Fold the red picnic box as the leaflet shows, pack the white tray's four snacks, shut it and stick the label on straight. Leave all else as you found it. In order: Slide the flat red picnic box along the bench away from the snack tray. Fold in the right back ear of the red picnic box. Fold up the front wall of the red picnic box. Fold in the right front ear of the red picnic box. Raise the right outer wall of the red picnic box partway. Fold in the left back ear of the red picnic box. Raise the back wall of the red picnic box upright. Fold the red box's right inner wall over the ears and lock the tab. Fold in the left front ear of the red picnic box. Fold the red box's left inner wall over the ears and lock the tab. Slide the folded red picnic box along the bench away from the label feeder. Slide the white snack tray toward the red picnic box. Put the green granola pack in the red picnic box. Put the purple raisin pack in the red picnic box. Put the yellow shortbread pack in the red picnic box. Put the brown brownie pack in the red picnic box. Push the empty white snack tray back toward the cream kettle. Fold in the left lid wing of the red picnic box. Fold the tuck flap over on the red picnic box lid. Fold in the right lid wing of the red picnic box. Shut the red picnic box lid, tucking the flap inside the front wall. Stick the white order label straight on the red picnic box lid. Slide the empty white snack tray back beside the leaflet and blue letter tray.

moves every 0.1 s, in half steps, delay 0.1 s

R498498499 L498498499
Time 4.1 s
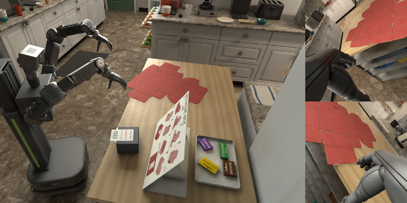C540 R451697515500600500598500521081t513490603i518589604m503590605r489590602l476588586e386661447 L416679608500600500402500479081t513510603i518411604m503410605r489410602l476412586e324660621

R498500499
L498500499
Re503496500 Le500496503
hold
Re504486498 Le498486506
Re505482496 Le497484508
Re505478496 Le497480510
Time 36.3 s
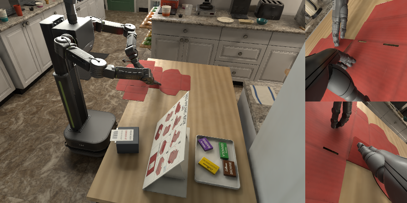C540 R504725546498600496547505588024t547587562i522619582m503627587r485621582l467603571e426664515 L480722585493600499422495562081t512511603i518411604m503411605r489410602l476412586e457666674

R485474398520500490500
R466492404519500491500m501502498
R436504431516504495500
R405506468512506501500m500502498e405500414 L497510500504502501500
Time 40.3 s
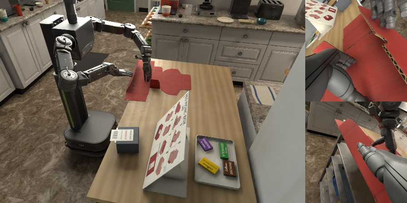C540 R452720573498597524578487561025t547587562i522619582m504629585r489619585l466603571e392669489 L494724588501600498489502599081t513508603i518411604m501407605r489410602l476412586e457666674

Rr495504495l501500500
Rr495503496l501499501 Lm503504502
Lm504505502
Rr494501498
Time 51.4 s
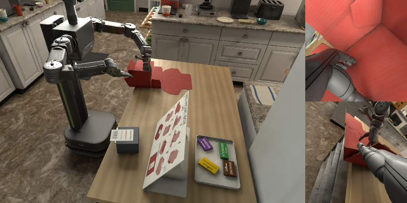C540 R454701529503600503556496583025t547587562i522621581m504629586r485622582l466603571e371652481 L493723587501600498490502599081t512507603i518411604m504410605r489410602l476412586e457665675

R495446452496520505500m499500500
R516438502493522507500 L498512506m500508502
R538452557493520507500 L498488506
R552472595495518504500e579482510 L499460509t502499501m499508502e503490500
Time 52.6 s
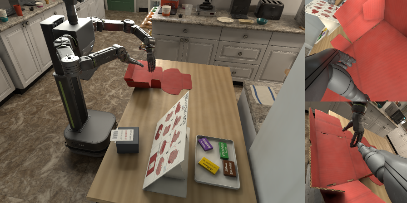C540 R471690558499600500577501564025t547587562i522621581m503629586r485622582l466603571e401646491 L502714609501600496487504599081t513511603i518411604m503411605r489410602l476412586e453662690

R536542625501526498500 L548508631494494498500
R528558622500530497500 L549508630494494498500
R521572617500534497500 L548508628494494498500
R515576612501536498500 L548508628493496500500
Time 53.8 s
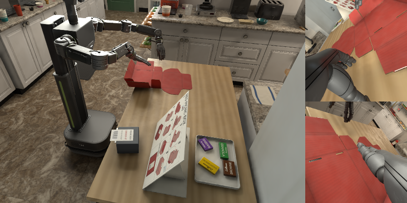C540 R481706595500600500593500537025t547587562i522621581m503629586r485622582l466603571e429651517 L522717659503599486479514597081t513511603i518411604m503411605r489410602l476412586e446666702

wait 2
R495498496 L496496495
L495496494
R495498496
hold
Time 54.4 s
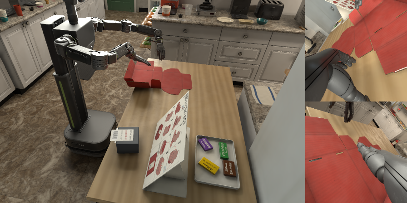C540 R481706595500600500593500537025t547587562i522621581m503629586r485622582l466603571e428651517 L521717658503599486479514597081t513511603i518411604m503411605r489410602l476412586e446666702

L497498498
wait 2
Lt501500500i500499500
Lt513491502i501494498m500496500r500499500
Lt539468498i502486493m500487497r499493497l499498499
Lt549443483i504474483m500476492r498487494l496494495
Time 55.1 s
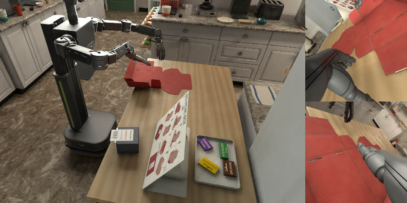C540 R481706594500600500593500537025t547587562i522621581m503629586r485622582l466603571e428651516 L521717658503599486479514597081t521506605i518409603m503408605r489409602l476412586e446666702

Lt532427466i504474481m500469485r497476486l493489491
Lt497432462i503484486m500479488r497479487l492488489
Li501493493m501490492r498485488l494491491
Lt482480489i500497496m501494494r499493493
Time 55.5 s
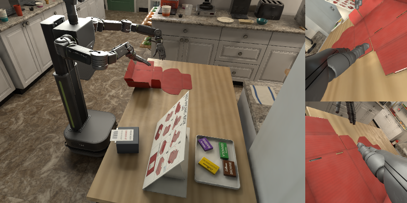C540 R481706594500600500593500537025t547587562i522621581m503629586r485622582l466603571e428651516 L521717658503599486479514597027t556420566i522384587m503376591r486382587l468401576e446666702

Lm500495495r499496495
Lt496498499i500496495l499498497
Rt510492505i499495506m500498503r501499501 Lt498499500
Rt519470519i498489511m500488510r501494506l501499502
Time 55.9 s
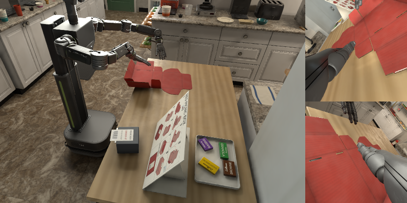C540 R481706594500600500593500537025t547587562i522620581m503629586r485622582l466603571e428651516 L521717658503599486479514597023t547413563i522383586m503371586r485379582l467400575e446666702

Rt509445533i496477519m500477516r503486512l503496505
Rt479428537i496477516m500469515r503481514l506491510 Ll499497496
Rt454431524m500476510r503480512l507490510 Lt501500499
Rt459456509i499489505m500485504r502485508l507489509
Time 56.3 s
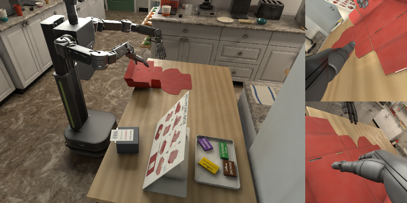C540 R481706594500600500593500537062t551524601i518597601m503600603r488605595l471597579e428651516 L521717658503599486479514597024t547413563i522382585m503371586r485378582l467399575e446666702

Rt476476499m500493501r501488505l504493505 Lt500500499
Rt490490497l502496503 Lt499500500
R498506499500498500500t493496498 L497500498e504494491
R502538494500494500500 L496508499
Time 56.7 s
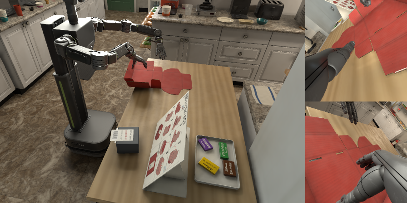C540 R481706594500600500593500537081t517490604i518589604m504590605r489590602l476588585e428651516 L521717658503599486479514597024t547413562i522382585m503371586r485378582l467399574e446666702

R506570492500490500500 L494516498500498500500
R505586489500490500500 L492526497
R506580492500492500500 L492526497500496500500
R501564496 L491526499501496498500
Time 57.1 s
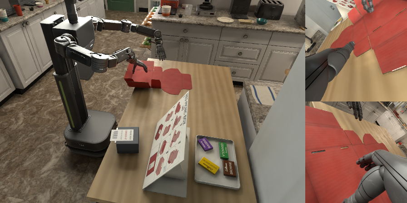C540 R482718593500600500591500542081t513490603i518589604m504590605r489590602l476588586e428658517 L521720658503599486478514597024t546413562i522382585m503371586r485378582l467398574e446667702

R497546498500498497500e501524508 L491526499501496498500
R494524498499500487500 L491526499500496500500
R491508499498500476500 L491526499500496500500
R491502499497500470500 L491528499500496500500
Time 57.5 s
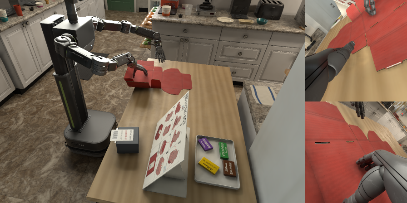C540 R482724593504600500590497543081t513490603i518589604m503590605r489590602l476588586e428661517 L520724658503599486476514596024t546413562i522382584m503371586r485378582l467398574e445668702

R490500500496500468500 L492528497l500501500
R488498499497500466500m500499500 L494526498500496500500
R490496497499500467500 L492524494
R491496499500500476500 L492516480l500497496
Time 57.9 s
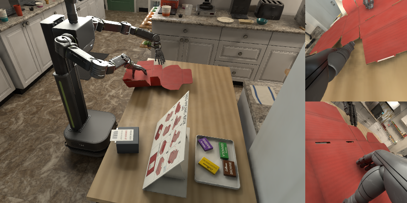C540 R481723593521598498588482543081t513490603i518589604m503590605r489590602l476588586e426665515 L519729658503599486474514596024t546413562i522382584m503371586r485378582l467400576e444671702

L493506463
L494500451
R500500497500500503500t501501500 L492498450
R502504497501500516500t501502501 L494494461l499498497
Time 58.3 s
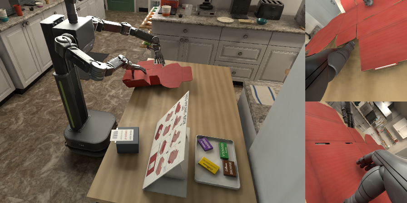C540 R481723593529596498586475544081t512490603i518589604m503589605r489590602l476588586e424668514 L518731652503599487474514595024t546413562i522382584m503371586r485378582l467399574e444672701

R507506497503500530500t501503501e516470512 L493490475i501500500
R508506499503500540500 L495486486
R510508497503500544500t501504501 L495484489i500500499
R510510497504500545500m501501500 L495486489m501499499
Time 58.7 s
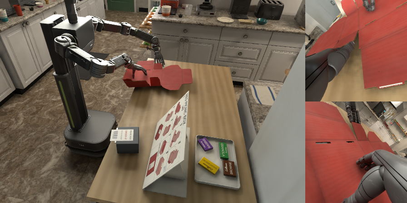C540 R482724593513599499589489543081t513490603i518589604m503589605r489590602l476588586e426664515 L517730648503599486474514595023t546413562i523382585m503372586r485378582l467399574e445672700

R510512497504500542500 L497482488501500498500i500500499
R506512499503500530500t501503500m500500501 L498472479504500501500i500496495m501499499e506480499
Rt500498500 L496462468509500501500m502499498e514470495
Rt499496500 L497460456510500503500m502500499e518466489
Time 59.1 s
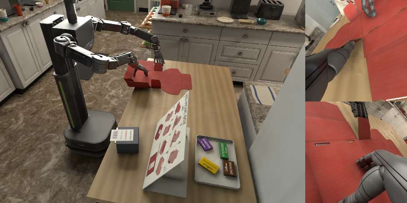C540 R483723593494600501590505543081t514494604i518589604m503589603r489590602l476588586e429659518 L517726646503599488474513596023t546413562i522383586m503372586r485378582l467399574e445670701

R497520498499500509500m501502503 L497462446512500504500m502498498
Rm501503503 L496470440515500503500m501498498
L496480438515500503500m501498497
Rm501504503 L495494435515500503500
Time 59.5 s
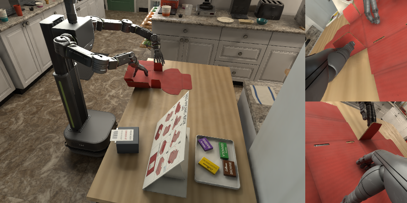C540 R483723593494600502590505543081t513490603i518589604m503588604r489590602l476588586e429659518 L516720636501600497473503596023t546413562i522382584m504373587r485378582l467398574e449664697

L497508436515500503500m501497496
Rm501505502 L497524443512500504500m500499498
L497534453509500504500m500499499
Rm501506502 L498528469m500499499l500501500
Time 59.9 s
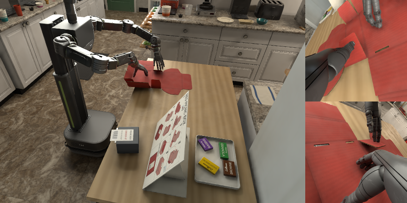C540 R483722593494600502590504543081t513490603i518589604m503588605r489590602l476588586e429659518 L515722628499600503473496596024t546413562i522382584m504371585r485378582l467398574e452663691

Rm501506501 Li501500500
L501506496
Rm501507500 Lm500499499l499497496
Li500500499m500499500
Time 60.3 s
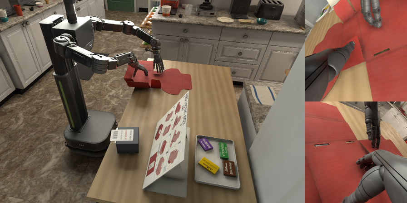C540 R483722593494600502590504543081t513490603i518589604m504588606r489590602l476588586e429659518 L515725625498600505473495596024t546413562i523382585m504370583r485378582l467400576e453665687

hold
Rm500507500 Li500497496m500501502
Rm500508500 Li500496494m500502502l500498497
L505504504i500495494m500503503
L506506505i500497496m500502502
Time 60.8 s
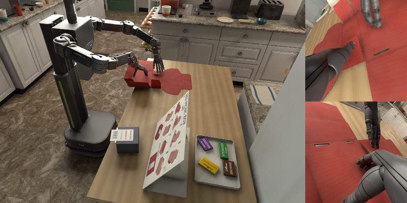C540 R483722593494600502590504543081t513490603i518589604m503588605r489590602l476588586e429659518 L515725625498600505473495596025t546413562i522382584m504370584r485378582l467399574e453665687

Li500501500
Rm501508500 Li500501500
Rm501509500 Li500501500
Li501496495m499502502
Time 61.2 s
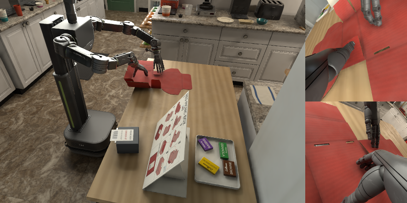C540 R483722593494600502590504543081t513490603i518589604m503588605r489590602l476588586e429659518 L515725625498600505473495596023t546413562i522383586m504370585r485378582l467399574e453665687

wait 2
Rm500510499
hold
Li500501500m499502502
hold
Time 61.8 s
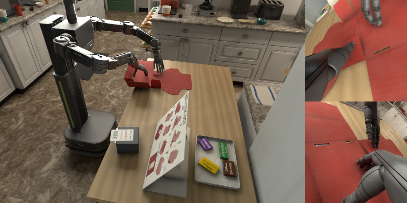C540 R482722593494600502590504543081t513490603i518589604m503589605r489590602l476588586e429659518 L515725625498600505473495596024t546413562i522382584m504371585r485378582l467399574e453665687

Li500497496
Rm500510499 Li500496495m500502502
hold
Lm500502502
Rm500511500 Lm500502502l500501500
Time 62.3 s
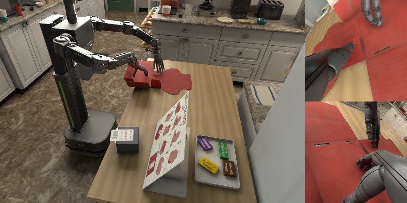C540 R482722593494600502590505543081t513490603i518589604m503589605r489590602l476588586e429659518 L515725625498600505473495596023t546413562i522382585m503372586r485378582l467398574e453665687

hold
L501498506500500500500m500501502
L503482530494500498500l499497496
L508462557488500496500m501500501
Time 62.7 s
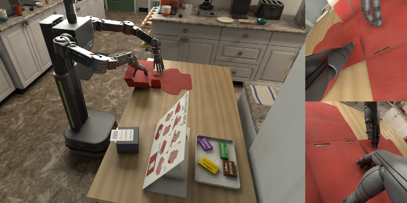C540 R482722593494600502590504543081t513490603i518589604m503589606r489590602l476588586e429659518 L515725626499600505473495596023t546413562i522382585m503372587r485378582l467401576e453665687

L508452580484500495500m501499500e476486564
Rm500512499 L509448583482502494500m500499499e475484561
L511434550488506496500m500499499
R498520499497500508500m501512498 L514418505495510496500m500500499l500498497
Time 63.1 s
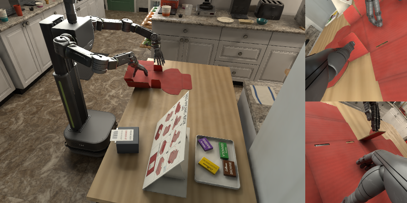C540 R482722593494600502590504543081t513490603i518589604m503589606r489590602l476588586e429659518 L516715638502600495474506596023t546413562i522382585m504372588r485378582l467399574e449662698

R498506499496496499500 L520422448504518495500m500500499
R498490496497492490500e497488493 L523440408509524494500m500499498
R503484492498478489500e495482489 L524454382510528493500
R504480491499466492500m500497501e493476485 L520460381510528493500m500499499
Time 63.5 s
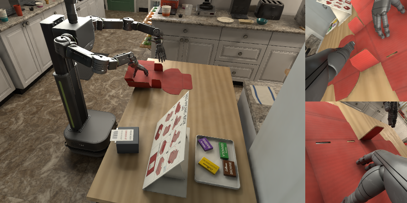C540 R483722593497600501589502546081t513490603i518589604m504600604r489590602l476588586e428659518 L520705629504600497484504599023t546413562i522382584m504372586r485378582l467399574e452659693

R504488488500456497500m500491501e495476489 L508470414507522493500
R508494486498452499500m500491501e501476498 L501484454
R512498487500450500500m500494500e503482502 L498494486
R515498489501450498500e502496501 Li500501500
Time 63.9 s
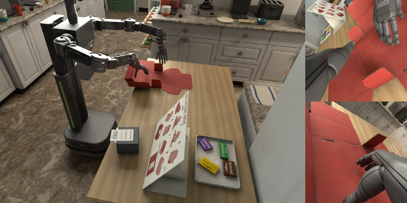C540 R484721591500600500575500566081t513490603i518589604m504592605r489590602l476588586e428655516 L523701616507600500496500600024t546413562i522382584m504371585r485378582l467399574e458655678

R515498489501450498500
R514500488501452498500 Li500497496
R512504487500452500500
R509512487500456500500
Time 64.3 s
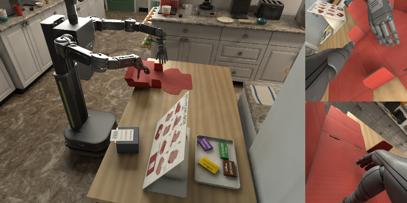C540 R487721589500600500554500584081t513490603i518589604m504590605r489590602l476588586e428655516 L523701616507600500496500600023t546413562i522383586m504371586r485378582l467398574e458656677

R506524492500468500500
R502532497 L497500500
R497528500 Li500501500l500501500
Rm499500501
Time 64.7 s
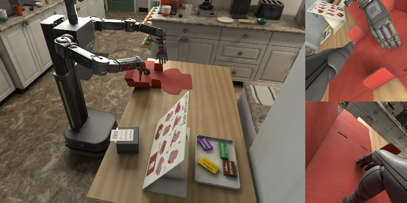C540 R489723588500600501538499592081t513490603i518589604m504590604r489590602l476588586e428661517 L523701616507600500496500600024t546413562i522382584m504371586r485378582l467398574e458656677

Li501497496
Ll499497496
Rm500500502
Rt501500500
Rm500500502
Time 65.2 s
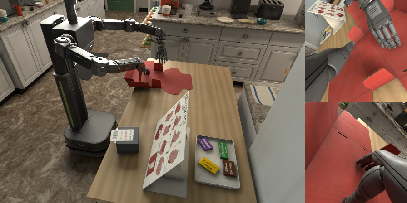C540 R489724588501600502538497592081t512489603i518589604m503590604r489590602l476588586e428662517 L522701616507600500496500600024t546413562i522382584m504371586r485378582l467399574e458656677

Rm500500502 Li500501500
L500498500
R497516500m500500502 Li500497496
hold
hold
